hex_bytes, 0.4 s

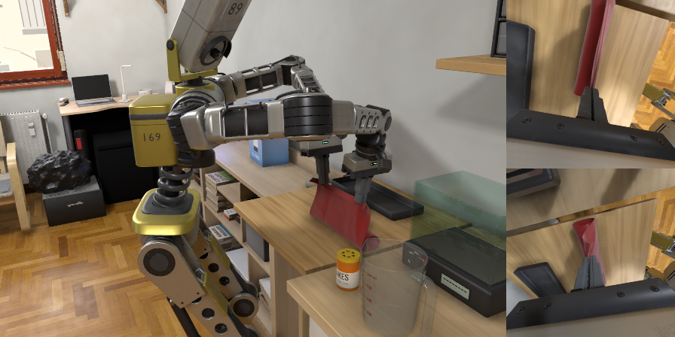R 255 439 1046, -8 98 16, -91 -1 -41, 2. L 184 442 1192, 7 98 -17, -92 -1 -40, 2. Base. Camera 568, -1 32 95, 100 4 0

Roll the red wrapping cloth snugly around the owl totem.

8634EAA45800800800FFF7964C9A17800800800FFF800800800
